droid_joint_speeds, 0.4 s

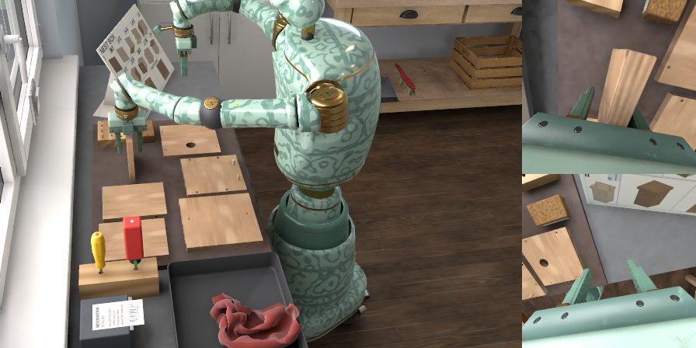R joints 102 73 -83 119 136 -119 87, 423 -341 195, 1 1 -100, 0 -100 -2, 64. L joints 90 -12 -70 30 103 -112 -13, 618 -11 96, 0 0 -100, -100 -1 0, 50. Torso joints 275. Base. Camera 587 1637 1215, -18 -78 -59, -98 19 6

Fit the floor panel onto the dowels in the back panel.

[0.00, -0.01, 0.00, -0.01, 0.00, 0.00, 0.00, 0.41, 0.00, -0.05, 0.01, -0.13, -0.03, 0.05, -0.10, 0.91, -0.001, 0.000, 0.000, 0.000]
